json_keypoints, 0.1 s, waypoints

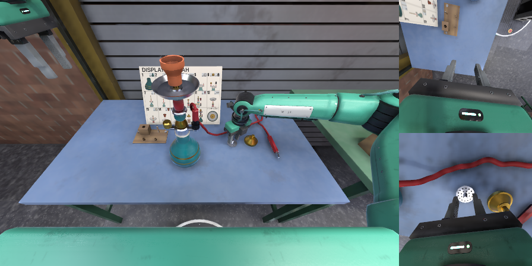R 547 -167 33, 0 1 -100, 50 -87 -1, 34. L 480 359 400, 0 -1 -100, -100 1 0, 46. Base. Head 0 48. Camera 133 1 541, 67 0 -75, 0 -100 0
{"right": {"points": [547.3, -167.4, 152.9, 533.4, -143.3, 33.1, 560.2, -190.1, 32.7]}, "left": {"points": [479.6, 360.5, 519.8, 446.6, 359.3, 399.8, 512.8, 358.8, 399.8]}, "base": [0.0, 0.0, 0.000], "head": [0.000, 0.838]}

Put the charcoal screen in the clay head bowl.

{"right": {"points": [546.8, -167.5, 149.0, 533.4, -143.2, 29.2, 560.1, -190.0, 28.9]}, "left": {"points": [479.5, 361.2, 519.7, 446.6, 359.5, 399.6, 512.8, 359.0, 399.8]}, "base": [0.0, -0.3, 0.000]}
